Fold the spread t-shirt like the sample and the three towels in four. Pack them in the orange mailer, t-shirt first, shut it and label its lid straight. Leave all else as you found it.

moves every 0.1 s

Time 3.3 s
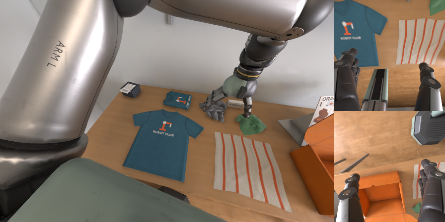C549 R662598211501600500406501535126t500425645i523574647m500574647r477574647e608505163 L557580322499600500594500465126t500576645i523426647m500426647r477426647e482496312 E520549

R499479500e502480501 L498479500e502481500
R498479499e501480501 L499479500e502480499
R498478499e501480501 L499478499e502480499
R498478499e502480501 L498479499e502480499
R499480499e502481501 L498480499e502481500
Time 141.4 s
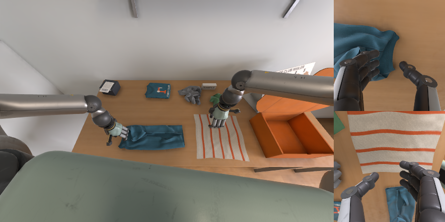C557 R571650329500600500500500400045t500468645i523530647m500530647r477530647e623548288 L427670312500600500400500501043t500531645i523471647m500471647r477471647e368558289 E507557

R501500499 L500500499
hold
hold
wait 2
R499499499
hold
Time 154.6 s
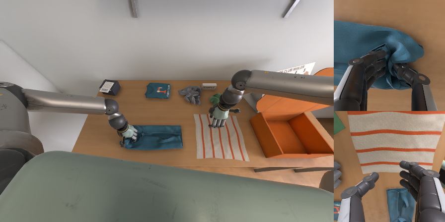C557 R571650329500600500500500400045t500468645i523530647m500530647r477530647e623548289 L441676312500600500400500500014t500517645i523485647m500485647r477485646e379565302 E507557

L500498499t500503500i500497500m500497500r500497500
Lt500503500
hold
hold
Lt500503500i500497500m500497500r500497500
L500497499t500502500i500498500m500498500r500499500
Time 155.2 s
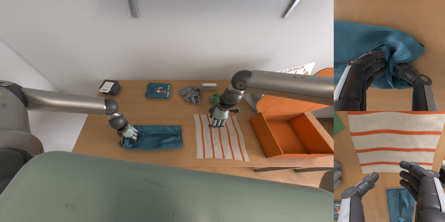C557 R571650329500600500500500400045t500468645i523530647m500530647r477530647e623548289 L441676312500600500400500500022t500521645i523481647m500481647r477481646e379564302 E507557

L498492499t500505500i500495500m500495500r500495500
L496487500t500501500i500499500m500499500r500499500
L493481500t500504500i500496500m500496500r500496500
L489478500t500501500i500499500m500499500r500499500
L486483499t500505500i500496500m500495500r500495500
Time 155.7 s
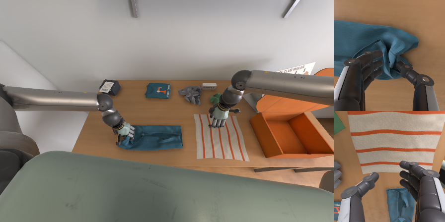C557 R571650329500600500500500400045t500468645i523530647m500530647r477530647e623548288 L437668312500600500400500500029t500524645i523477647m500477647r477477647e375560298 E507557

L485491500500500499500t500501500i500499500m500499500r500499500
L484497500500500497500t500504500i500496500m500496500r500496500
L483500501500500497500t500501500i500499500m500499500r500499500
L486502500500500498500t500505500i500496500m500496500r500496500
L490502499501500498500t500505500i500495500m500495500r500495500
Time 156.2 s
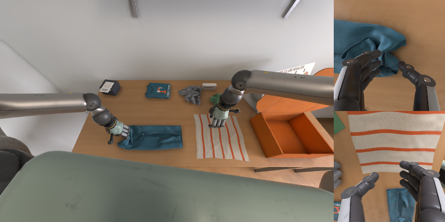C557 R571650330500600500500500400045t500468645i523530647m500530647r477530647e623548289 L430667313505600500400505500037t500528645i523474647m500473647r477473647e368557288 E507557

L495501499t500505500
L498500499500500500500
hold
hold
L503502499500500499500t500501500i500499500m500499500r500499500
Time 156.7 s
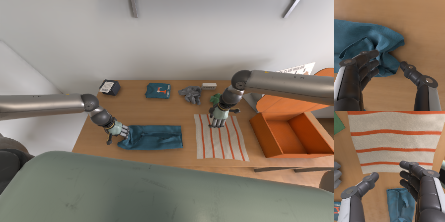C557 R571650330500600500500500400045t500468645i523530647m500530647r477530647e623548289 L428667313505600500400505500045t500532645i523470647m500470647r477470647e367557286 E507557

L505505500500500498500t500501500
L507508500500500496500t500503500i500497500m500497500r500497500
L508510500500500495500t500501500i500499500m500499500r500499500
L507513500500500495500t500503500i500497500m500497500r500497500
L507514500501500495500
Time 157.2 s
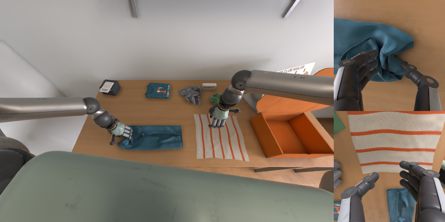C557 R571650330500600500500500400045t500468645i523530647m500530647r477530647e623548289 L432673314513599500401513500049t500534645i523467647m500467647r477467647e367559286 E507557

L506514499501500496500
L504513499500500497500e504503506
L503510498t500501500
L502507499501500499500t500499500i500501500m500501500r500501500
L502504499
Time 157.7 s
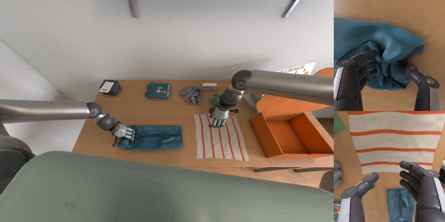C557 R571650329500600500500500400045t500468645i523530647m500530647r477530647e623548288 L434679313517599500401517500051t500535645i523466647m500466647r477466647e368561288 E507557

L501501499500500501500t500497500i500502500m500502500
L502499499t500494499i500504499m500504499r500503499
L502499500500500501500t500490498i500505499m500506499r500505499
L502499499500500501500t500491498i500505499m500506499r500505499
L502499499500500501500t500492499i500505500r500505500
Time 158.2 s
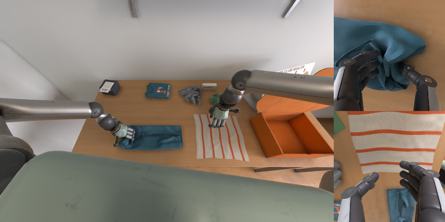C557 R571650329500600500500500400045t500468645i523530647m500530647r477530647e623548289 L435680313515599500401515500037t500526643i523472646m500472646r477471646e369562289 E507557

L502499499500500501500t500494499i500505499m500505499r500505500
L502500499500500501500t500495500i500505500r500505500
L502500499500500501500t500496500i500504500m500505500r500504500
L502500499500500502500t500496500i500504500m500504500r500504500
L502499499t500496500i500504500m500504500r500504500
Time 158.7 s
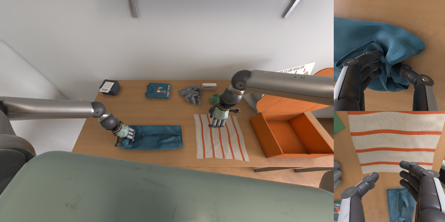C557 R571650329500600500500500400045t500468645i523530647m500530647r477530647e623548289 L436680314513599500401513500025t500520643i523478646m500478646r477477646e371563291 E507557

L502499499t500496500i500504500m500504500r500504500
L502499499500500501500t500496500i500504500m500504500r500504500
L501500499500500502500t500496499i500504500m500504500r500504500
L502500499t500496499m500504500r500504500
L502500499500500501500t500496499i500504499m500504499r500504499
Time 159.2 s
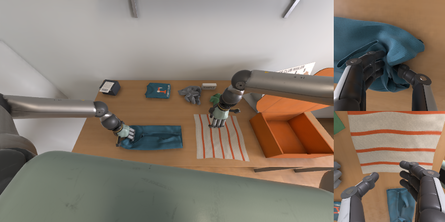C557 R571650329500600500500500400045t500468645i523530647m500530647r477530647e623548289 L437680314511599500401511500014t500515643i523483646m500483646r477482646e372563293 E507557

L502499499501500501500
L501499499501500501500t500497500i500503500m500503500r500503500
L502500498500500501500i500502500m500502500r500502500
L502500499500500502500t500498500i500502500m500502500r500502500
L502500499t500497500i500503500m500503500r500503500
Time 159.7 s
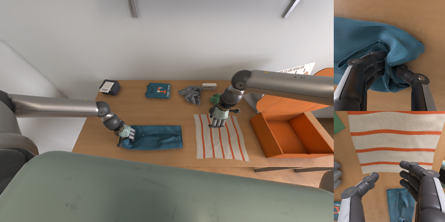C557 R571650329500600500500500400045t500468645i523530647m500530647r477530647e623548289 L438680314508600500400508500008t500512642i523486645m500486645r477485645e373564295 E507557

L502499499500500501500
L501499499500500501500
L501500499500500501500t500497500i500502500m500503500r500503500
L502500499500500501500t500497499i500503499
L502500499500500501500m500503499
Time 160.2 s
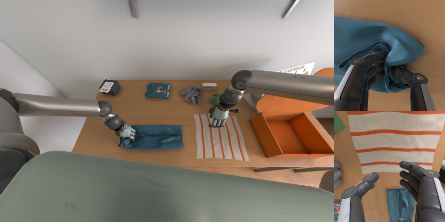C557 R571650329500600500500500400045t500468645i523530647m500530647r477530647e623548289 L438680314507600500400507500004t500510643i523489645m500488646r477489646e375564297 E507557

L502500499500500502500t500496498m500503499r500502499
L502500499t500496499i500502500
L502499499500500502500m500503499
L501497499500500502500
L501496499500500502500r500502500
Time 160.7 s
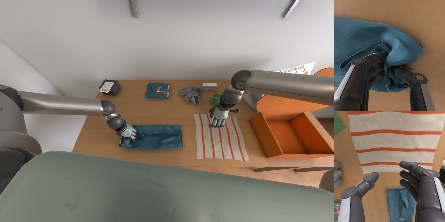C557 R571650329500600500500500400045t500468645i523530647m500530647r477530647e623548289 L439679313503600500400503500004t500510643i523490645m500488646r477490645e377564299 E507557

L501497499500500502500i500502500m500504499
L500498499
hold
Lt500496499m500505499
hold
Lr500502500
Lt500495498
L500498499i500502500
L501495500i500502499m500505498r500502499
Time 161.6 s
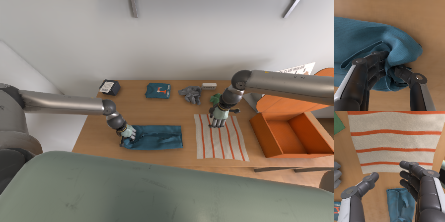C557 R571650329500600500500500400045t500468645i523530647m500530647r477530647e623548288 L439679313502600500400502500004t500510644i523491646m500488647r477491646e377564300 E507557

L501491500500500501500t500494498
L502486499i500502499m500506498r500502499
L503483499500500501500
L503480500
L504479500500500501500
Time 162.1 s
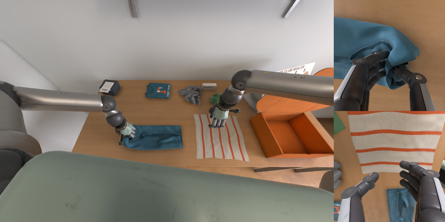C557 R571650329500600500500500400045t500468645i523530647m500530647r477530647e623548288 L440671314501600500400501500004t500509644i523492645m500488647r477491645e377561300 E507557

L506479499
L508479500
L509481500e505490508
L509484499e507491509
L507488499
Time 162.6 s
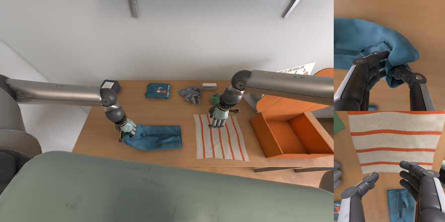C557 R571650329500600500500500400045t500468645i523530647m500530647r477530647e623548289 L444661314500600500400500500004t500509644i523492645m500488647r477491645e379556303 E507557

L505491499
L503494499
hold
hold
hold
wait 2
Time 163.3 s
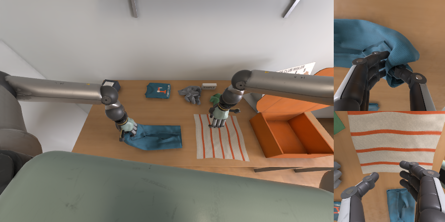C557 R571650329500600500500500400045t500468645i523530647m500530647r477530647e623548288 L445658314500600500400500500004t500509644i523492645m500488647r477491645e380555304 E507557

L503495499
L508491499500500501500
L513487500500500502500
L516485500500500503500
L519485500e525486521
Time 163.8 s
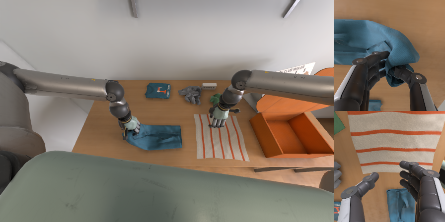C557 R571650329500600500500500400045t500468645i523530647m500530647r477530647e623548288 L451653314497600500400497500004t500509644i523492645m500488647r477491645e385553310 E507557

L522486499500500502500e529481524
Re500500501 L523487499500500503500e535480525
L524490499500500503500e540480524
L526492500500500503500e540482521
Re499499503 L526493500500500503500e542484518
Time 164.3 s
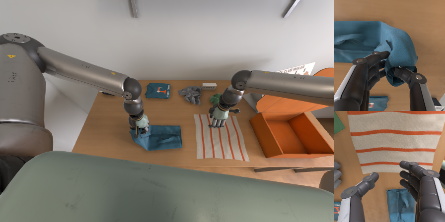C557 R571649329500600500500500400045t500468645i523530647m500530647r477530647e623547288 L464647314492600500400492500004t500509644i523492645m500488647r477491645e404542322 E507557

L526494499500500503500e540489515
L527495499500500503500e539492514
L526499499500500503500e541494511
L526501500500500503500e540490509
L525505500500500503500e538497507
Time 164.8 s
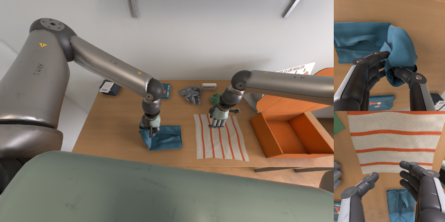C557 R571650329500600500500500400045t500468645i523530647m500530647r477530647e623547288 L479647315485599500401485500004t500509644i523492645m500488647r477491645e426538329 E507557

L525507500500500502500e535502505
L524510499500500502500e535509503
L524511499500500502500
L523511499500500502500
L521512500501500502500
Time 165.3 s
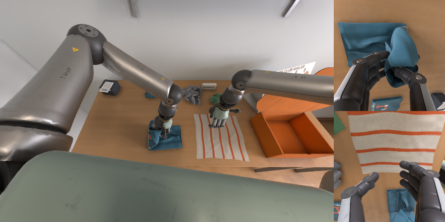C557 R571649329500600500500500400045t500468645i523530647m500530647r477530647e623547288 L492653315481598500402481500004t500509644i523492645m500488647r477491645e445541331 E507557

L521514500501500502500
L520515499500500502500
L519516499500500502500
L519517500501500502500
L518518499500500502500
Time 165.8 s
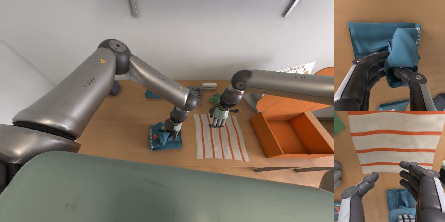C557 R571650329500600500500500400045t500468645i523530647m500530647r477530647e623547288 L502661315477597500403477499004t500509644i523492645m500488647r477491645e460549329 E507557

L517518499500500501500
L515517500501500501500
L513515500
L510512499e517506494
L506508499500500500500e511505496
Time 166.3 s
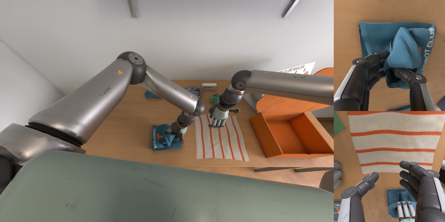C557 R570650329500600500500500400045t500468645i523530647m500530647r477530647e622548288 L511671315474597500403474500004t500509644i523492645m500488647r477491645e471557326 E507557

L503504499
hold
hold
hold
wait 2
L498499499
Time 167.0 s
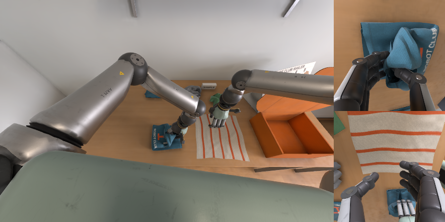C557 R571649329499600500500500400045t500468645i523530647m500530647r477530647e622547288 L511671315474597500403474499004t500509644i523492645m500488647r477491645e472557325 E507557

hold
hold
hold
R504498500 L491500499500500499500
R509498501 L484500499500500497500
R510497502 L486500500500500495500
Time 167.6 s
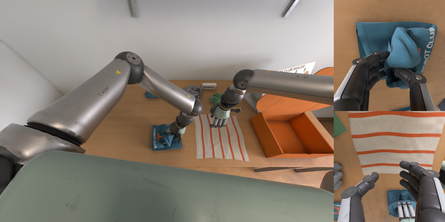C557 R572649330499600500500500400045t500468645i523530647m500530647r477530647e623547287 L509671315475597500403475499004t500509644i523492645m500488647r477491645e468557327 E507557

R510497502 L491500500500500495500
R510498501 L496499499500500496500t500497499i500501500m500505499r500501500
R510498501 L500499499500500496500t500501500i500497501m500502500r500498501
R509498501 L502499499500500496500t500507501i500493501m500497500r500494501
R508498501 L502499499500500496500t500504501i500496501m500500499r500497501
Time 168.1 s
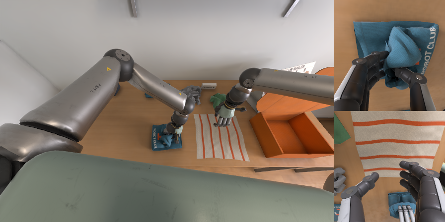C557 R579648331499600500500500400045t500468645i523530647m500530647r477530647e626546284 L507671315484599500401484500006t500511644i523490646m500488647r477489646e460556329 E507557

R506499501 L502499499500500496500t500507501i500494501m500496500r500495501
R505499501 L501499499500500496500t500503500i500498500m500499500r500499500
R505498500 L502498499500500496500t500505500i500495500m500496500r500495500
R506498500 L502498499500500496500t500501500i500499500m500499500r500499500
R506498500 L502498499500500496500t500504500i500496500m500496500r500496500
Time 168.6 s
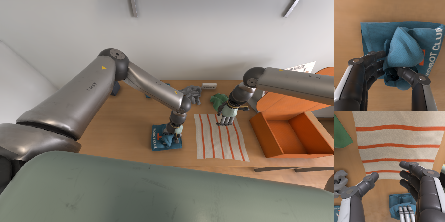C557 R582648332499600500500500400045t500468645i523530647m500530647r477530647e627546283 L509671315491600500400491499015t500517645i523485646m500485647r477485647e456556330 E507557

R506498501 L502498499500500496500t500501500i500499500m500498500r500499500
R507498501 L502498499500500496500t500505500i500495500m500495500r500495500
R507498501 L501499500500500497500t500501500i500499500m500499500r500499500
R507498501 L501498499500500497500t500504500i500496500m500496500r500496500
R508498501 L501498499501500497500t500501500i500499500m500499500r500499500
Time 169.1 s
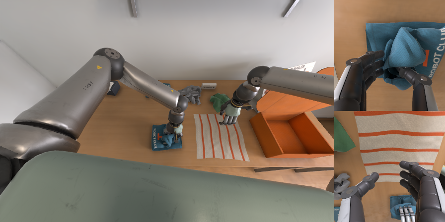C557 R587648333499600500500500400045t500468645i523530647m500530647r477530647e629546281 L510670315498600499400498500022t500521645i523481647m500481647r477481647e452556330 E507557

R508498501 L501498499501500496500t500505500i500496500m500496500r500495500
R507498501 L501498499500500496500t500501500i500499500m500499500r500499500
R506498501 L501498499500500497500t500504500i500496500m500496500r500496500
R505498501e499496501 L502497499500500497500t500501500i500499500m500499500r500499500e498497500
R505498501 L503497499500500497500t500505500i500496500m500496500r500496500
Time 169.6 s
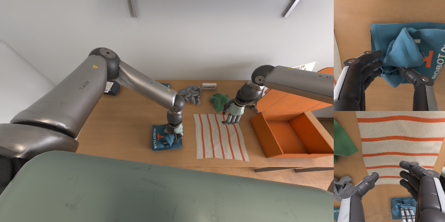C557 R591647334500600500500500400045t500468645i523530647m500530647r477530647e630546280 L512670315504600500400504500030t500524645i523477647m500477647r477477647e449556331 E507557

R504498501 L503497500500500496500t500501500i500499500m500499500r500499500
R502499500 L503498499500500496500t500504500i500496500m500496500r500496500
R501498500 L504497499500500497500t500501500i500499500m500499500r500499500
L506497499500500496500t500504500i500496500m500496500r500496500
L509497499500500495500t500501500i500499500m500499500r500499500
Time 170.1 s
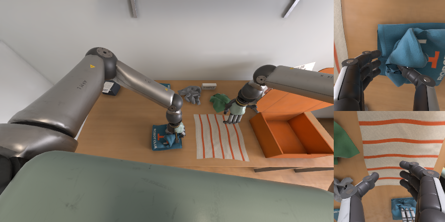C557 R593647334500600500500500400045t500468645i523530647m500530647r477530647e630545279 L515669315511599500401511500036t500527645i523474647m500474647r477474647e447556331 E507557

L514497499500500494500t500504500i500496500m500496500r500496500
L519496499500500494500t500501500i500499500m500499500r500499500
L522497500500500494500t500504500i500496500m500496500r500496500
L524500499500500495500t500507500i500494500m500494500r500494500
L526504499500500495500t500510500i500490500m500490500r500491500e515507498
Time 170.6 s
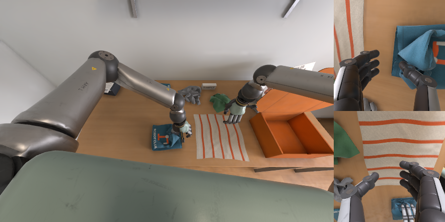C557 R593647334500600500500500400045t500468645i523530647m500530647r477530647e630545279 L526668315521598500402521499045t500532645i523469647m500469647r477469647e448559330 E507557

L528507500501500495500t500512500i500489500m500489500r500489500
L529507499501500496500t500513500i500488500m500488500r500488500
L527504499500500496500t500501500i500501500m500501500r500500499
L514493499t500500499i500500499m500500499r500500499
L499482499t500502500i500498500m500498500r500498500
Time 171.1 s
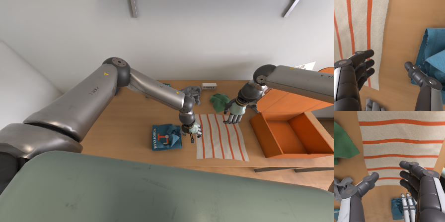C557 R593647334499600500500500400045t500468645i523530647m500530647r477530647e630545279 L540669315527596500404527500063t500542645i523461647m500461647r477461646e456562329 E507557

L491470499t500507500i500493500m500493500r500493500e491479504
L487463499t500501500i500499500m500499500r500499500e488474504
L485467499500501500500t500503500i500498500m500498500r500498500e486477503
L484474500500503501500i500499500m500499500r500499500
L482481500501507503500
